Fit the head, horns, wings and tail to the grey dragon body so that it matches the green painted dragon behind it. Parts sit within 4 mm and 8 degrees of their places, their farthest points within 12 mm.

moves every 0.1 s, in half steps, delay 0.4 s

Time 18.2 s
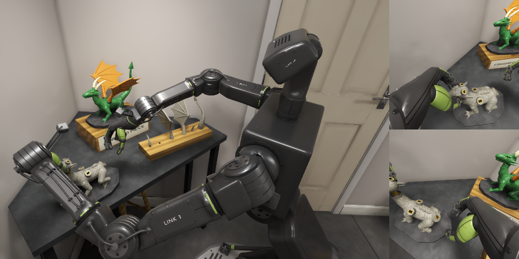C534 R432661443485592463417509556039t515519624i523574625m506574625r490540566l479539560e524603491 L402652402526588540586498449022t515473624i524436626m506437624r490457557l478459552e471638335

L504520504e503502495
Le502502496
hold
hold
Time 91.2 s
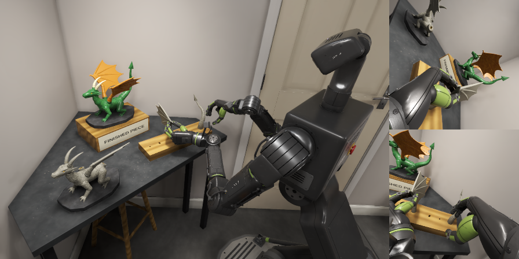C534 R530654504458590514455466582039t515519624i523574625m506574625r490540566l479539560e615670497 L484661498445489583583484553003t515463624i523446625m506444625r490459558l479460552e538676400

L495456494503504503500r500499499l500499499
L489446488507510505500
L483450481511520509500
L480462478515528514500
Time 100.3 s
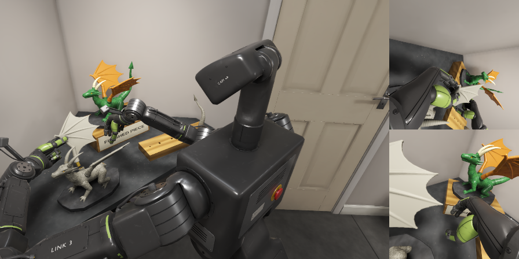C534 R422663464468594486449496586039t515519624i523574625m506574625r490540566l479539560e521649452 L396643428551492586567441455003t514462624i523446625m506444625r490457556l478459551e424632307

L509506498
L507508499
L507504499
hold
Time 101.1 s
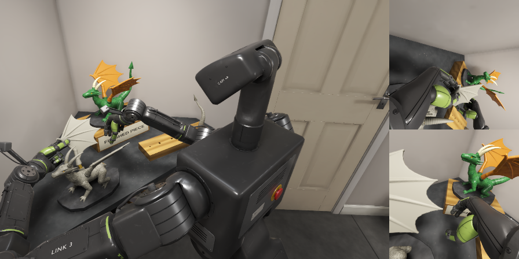C534 R422663464468594486449496586039t515519624i523574625m506574625r490540566l479539560e521649452 L398646427549491586567440456003t515462624i524446625m506444625r490457556l478459551e424633305

L509510498t501483494
L510512496
L510514496
L512514495
L512512495
hold
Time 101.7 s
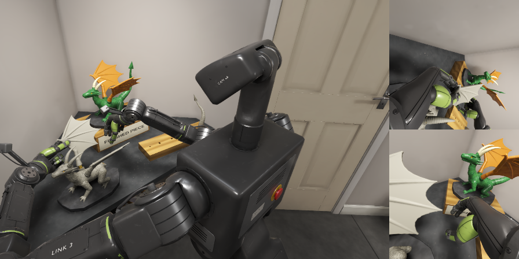C534 R422663464468594486449496586039t515519624i523574625m506574625r490540566l479539560e521649452 L398647427549491587567440456003t515462624i523446625m507444624r490457556l478459551e425634305

L508506500
L508506500
hold
R507496502
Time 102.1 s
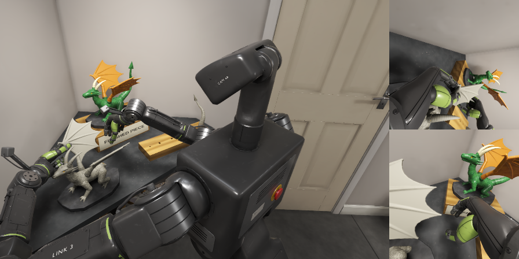C534 R422663464468594486449496586039t515519624i523574625m506574625r490540566l479539560e521649452 L399649426549491587567441456003t516462624i523446625m508444624r490457556l478459551e425635304

R525494513501498499500t500507499i500497500m500496499r500500499l500500499 L506500500500500500500
R550494525503498497500t500502500m500498500r500500499l501500500 L503496500t499487496i499506498m498508496
R571492538510494494500t501509499i500496500m500495499r500500499l500500499 Lt500496499i500502499m499503499
R587488546518488487500t500499500i501500500m501500500r500500501l500500501 L503496500t500501500i500499500m500499500
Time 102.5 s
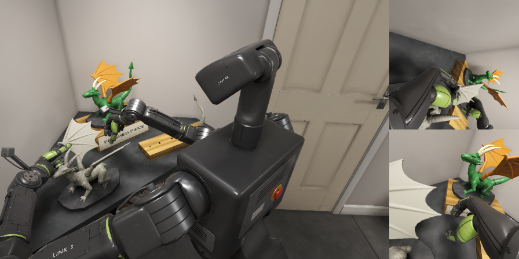C534 R422663464468594486449496586039t515519624i523574625m506574625r490540566l479539560e521650452 L399649426549491587567441456003t516462624i523446625m508444624r490457556l478459551e425635304

R592486549522484483500i500501500m500501500 L498498491t501503500i500497500m501497500
R594488548525484480500t499496501i500501500e564492550 L488498481t500505500i500495500m501495500
R592490546525484480500e567486551 L479498470t500508500i500490500m500492500r500502504l500501504
R589490546525482480500 L471498462500500503500i500491500m499495501r500501504l500501503
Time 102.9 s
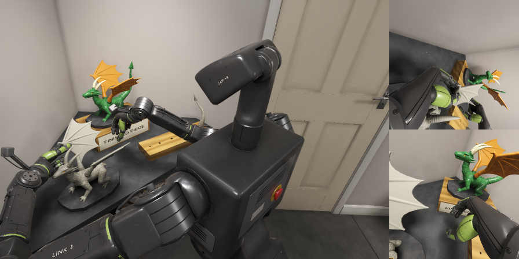C534 R433661470472595490446493584030t516525624i523571625m506570625r490540565l479539559e531652459 L399649426549491587567441456004t515463624i524445625m507443625r490457556l478459551e425635304

R591490548527482479500 L466496453t500503500i500495500m499497500r500502507l501502506
R591490548527482479500 L466488447498504507500l500500503e502490482
R591492548525482480500 L484460455496510517500i500501500r500500504l500500503e497470479
R592494549527484479500 L506432468494514527500r500500502l500500502
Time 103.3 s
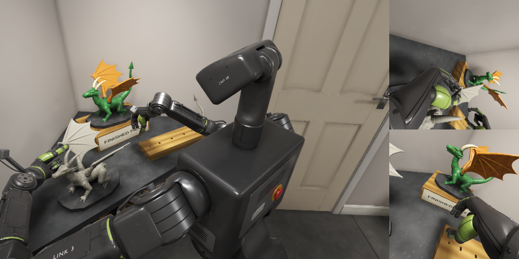C534 R454659481486599506435486575035t515522624i524572625m506572625r490540567l478539560e546650469 L395650422549491587567440456018t516470624i524437625m508437625r490459558l478459553e427635301

R592494549527484479500 L534422493494518529500r500500502
R592496549527482479500 L550428517493520531500r500500502
R591498550525482480500 L559440539494520529500l501500501
R589500552525484480500 L562450549494520529500r500500501
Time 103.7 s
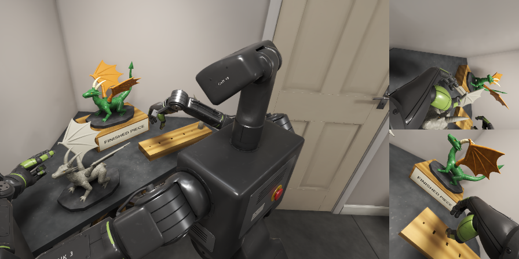C534 R473658492499597524424484562035t515522624i524572625m506572625r490540567l478539560e563646476 L390645412554497584570446454022t516472624i524435625m507435625r490459564l478460557e427630296

R589502552525484480500 L563458556494522529500
R589504552524484482500 L562464557494522527500l500501501
R589508555519488486500 L556472554496516520500
R583512557513492491500 L547480544498510513500
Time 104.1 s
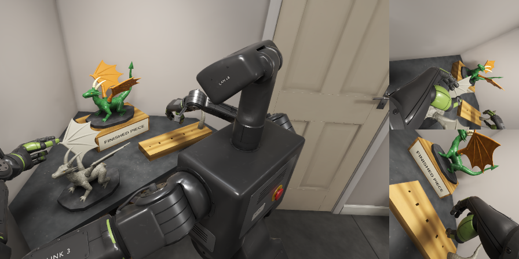C534 R493657503510589544414485549035t515522624i524572625m506572625r490540567l478539560e584640478 L400632416564514576573460445022t516472624i524435625m507435625r490459566l479460559e424625299

R564518550507496496500 L527490524
R540524539 L508496506
R519518521 L499498499500500500500
R505504506500500500500
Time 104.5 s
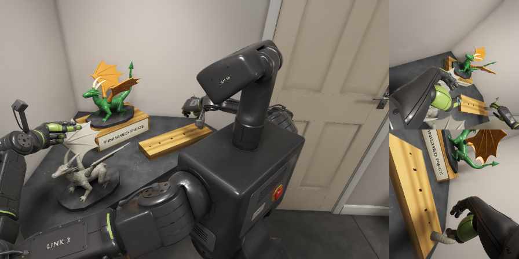C534 R512658515515580559408490538035t515522624i524572625m506572625r490540567l478539560e605628475 L413625427570528566572471437022t516472624i524435625m507435625r490460566l478461560e420624309

L500498497
hold
hold
hold
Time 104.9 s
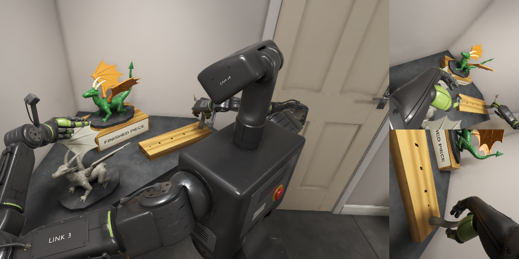C534 R520662522515578560407490536035t515522624i524572625m506572625r490540567l478539560e610624474 L415625429570530565571471436022t516472624i524435625m507435625r490460566l478461560e420624310

R500498497
R499498496 L500498497
hold
L500498497
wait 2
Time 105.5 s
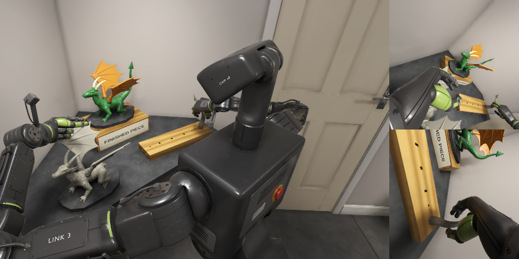C534 R520662522515578560407490536035t515522624i524572625m506572625r490540567l478539560e610624474 L415625429570530565571471436022t516472624i524435625m507435625r490460566l478461560e420624310

R504514510e499498501
R507532523501500499500t500501500
R510536529t501506499i500498500m500498500r500500499l501500499
R507532523t500502500
R504518513t500504499
R503506503t500499500i500501500m500501500
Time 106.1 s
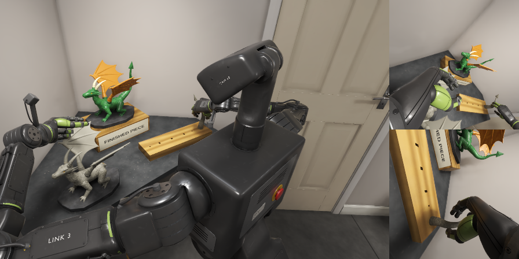C534 R520664524515578560407490536035t515522624i524572625m506572625r490540567l478539560e610624474 L415625429570530565571471436022t516472624i524435625m507435625r490460566l478461560e420624310

Rt500503500i500498500m500499500
Ri500496500m500496500
Rt500503500
Rt500503500i500495500m500496500
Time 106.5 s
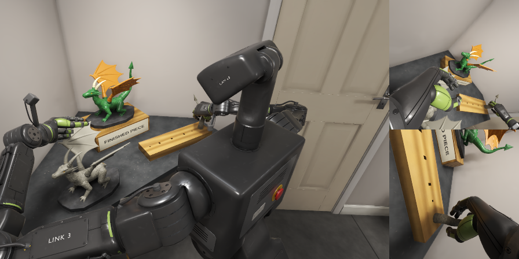C534 R521670528516578561407491536029t515526624i524570625m506570625r490540566l479539559e610626474 L415625429570530565571471436022t516472624i524435625m507435625r490460566l478461560e420624310

Rt500503500i500496500m500496500
Rt500503500i500495500m500496500
Rt500503500i500501500m500496500
Rt500498500i500501500m500496500
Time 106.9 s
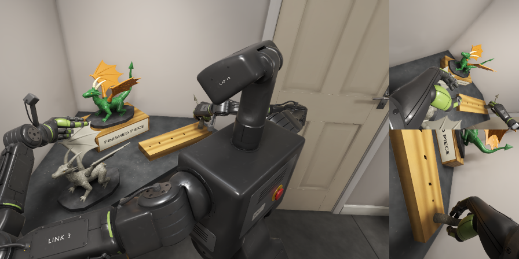C534 R521670528516578561407491536023t515528624i524567625m506567625r490540566l479539559e610626474 L415625429570530565571471436022t516472624i524435625m507435625r490460566l478461560e420624310

Rm500496500
Rt500501500i500498500m501500500
Rt500507499i500496499m500499499r500500499
Rr500500497l500500498
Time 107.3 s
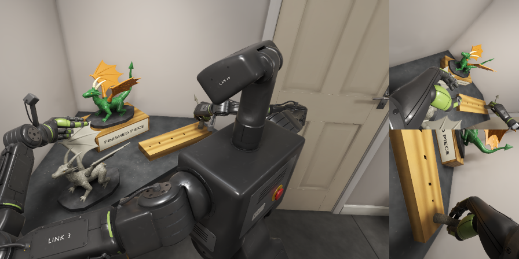C534 R521670528516578561407491536018t515530624i524565626m506562625r490540566l479539559e610626474 L415625429570530565571471436022t516472624i524435625m507435625r490460566l478461560e420624310

hold
Rt500506498i499496499m500498499r500500497l500500497
Rt501507498m500497499r500500497
Rl501501498
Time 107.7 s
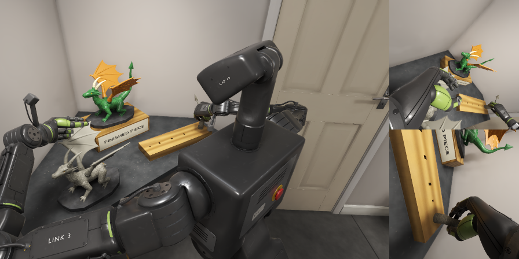C534 R521670528516578561407491536017t515531624i524564625m506561625r490540565l479539559e610626474 L415625429570530565571471436022t516472624i524435625m507435625r490460566l478461560e420624310

R501496499t501507498i499495499m500496499r500500497l501501498
R501490499l501501498
R500482497t501508498r500501497l500500498
R500476497l500500498
R501472499r500501498
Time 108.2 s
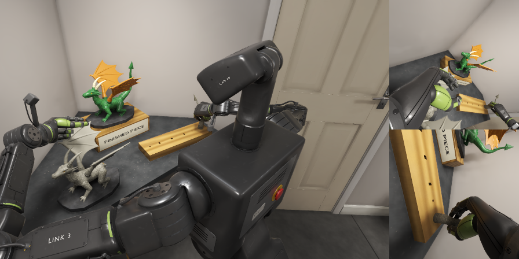C534 R521670528516578561407491536016t515531624i524564625m506561625r490540561l479540555e610626474 L415625429570530565571471436022t516472624i524435625m507435625r490460566l478461560e420624310

R501470499t500509497i499495498r500501498l500501498
R501470499t501510497i499494498m500496498
R500480497r499501499
Rt501511497r499501499l500501500
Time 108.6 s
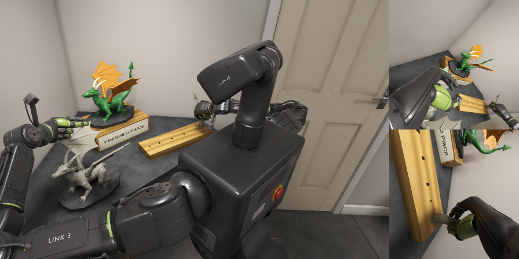C534 R521667528516578561407491536015t515531624i524564625m506560625r490541558l479540553e610624474 L415625429570530565571471436022t516472624i524435625m507435625r490460566l478461560e420624310

Rr499502499
hold
R501494499 L500498497500500503500
R500472494 L497500500498500510500
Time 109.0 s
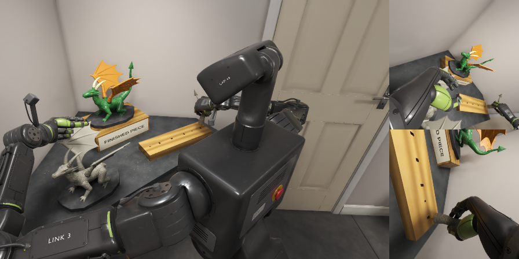C534 R521662528516578561407491536015t515531624i523563625m506560625r490542556l478541551e610623474 L415625429570530565571471436022t516472624i524435625m507435625r490460566l478461560e420624310

R495450486500498503500 L497502503496502517500
R477454462498492510500 L497502505494504527500e494484511
R458472441496484517500 L497500503492504534500
R448494439496478522500 L497498503491504538500
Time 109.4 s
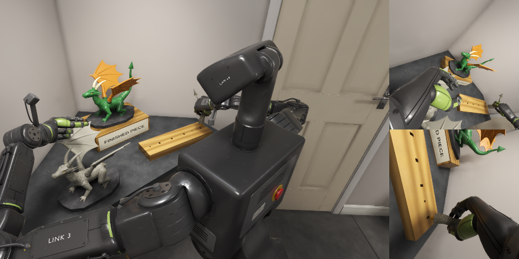C534 R521660528516578561407491536015t515532624i523563625m506560625r489543556l478542551e610622474 L414625429569532564572473436022t516472624i524435625m507435625r490460566l478461560e420624310

R446508452497474527500 L500500503491504538500
R444514459497472527500 L501500504489504536500
R444514461497472527500 L500500503489504536500
R443512460499472525500 L500500503491504538500
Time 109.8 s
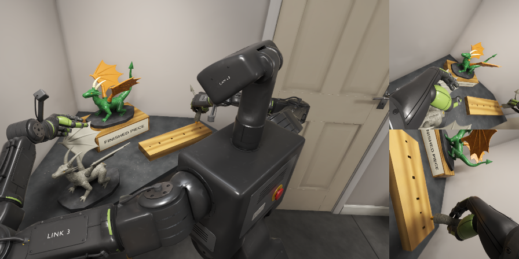C534 R512654518501580560406481527015t515532624i523563625m506560625r489543556l478542551e611622474 L413626430562551560575487435022t516472624i524435625m507435625r490460566l478461560e419620312

R444510459499472525500 L501500504492504536500
R443508454499472525500 L501498504492504536500
R443506454500472524500 L501502504491504538500
R446506454503470524500 L500502503491504538500
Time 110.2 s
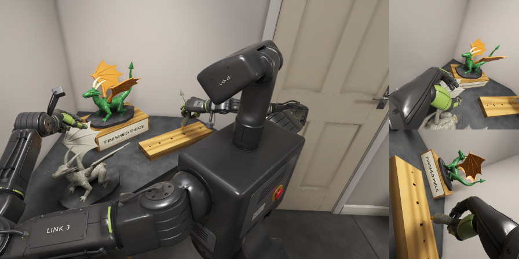C534 R499657510473578556407463508015t515532624i523563625m506560625r489543556l478542551e610627473 L412628431547570555574503433022t516472624i524435625m507435625r490460566l478461560e418618314

R445504453503470524500 L501502504491504538500
R446502452502470523500 L501502504491504535500
R448500450502470523500 L503500503491504535500
R452500452503470521500 L500502503492504536500
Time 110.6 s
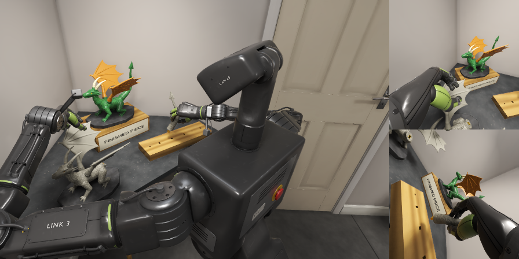C534 R485659500448571548416447488015t515532624i523563625m506560625r489543556l478542551e606635472 L411629432527583549568519430022t516472624i524435625m507435625r490460566l478461560e417616316

R452498449503468521500 L501504504491504538500
R453496448503468521500 L501504504491504538500e498492513
R456496448505468520500 L503504503491504538500
R459494451505468520500 L501504501492504536500
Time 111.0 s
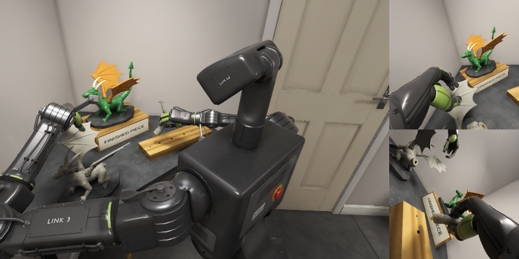C534 R473660489428560535430435470015t515532624i523563625m506560625r489543556l478542551e599640474 L410630433505590543559532426022t516472624i524435625m507435625r490460566l478461560e417615319

R459492451503468519500 L503504503491504535500
R462492451505466517500 L503504503491504535500
R464492454505466517500 L501504504491504535500
R466492458506466516500 L498508504493502531500
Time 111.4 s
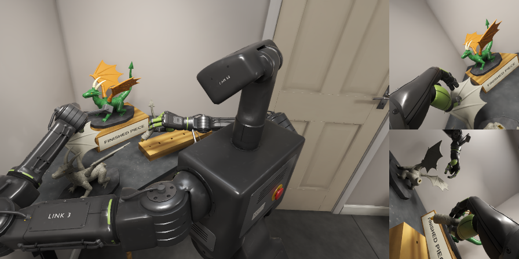C534 R462659478414547518450427453015t515532624i523563625m506560625r489543556l478542551e589640477 L409631434480590538546543422022t516472624i524435625m507435625r490460566l478461560e416614321

R467490460506466516500 L498508504496502522500
R468488461506468516500 L500504503497502511500
R470488463506466516500t502511498
R469488469508466515500
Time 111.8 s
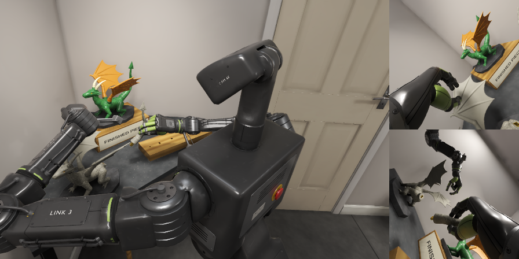C534 R454657468407536497473424441015t515532624i523563625m506560625r489543556l478542551e576640479 L408632435459585534533548419022t516472624i524435625m507435625r490460566l478461560e416615324

R465488470506466513500
R451494463506468510500
R440502457506474510500
R447514456504484507500
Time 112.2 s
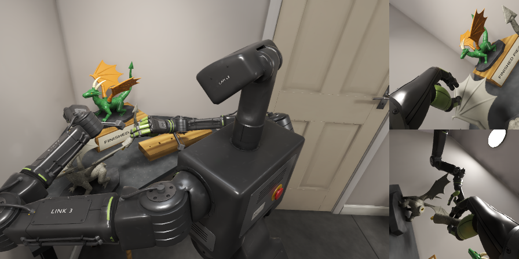C534 R447655460407526475498426433015t515532624i523563625m506560625r489543556l478542551e561640479 L408633435455583533530548418022t516472624i524435625m507435625r490460566l478461560e416615325

R464524463
R483516478
hold
hold
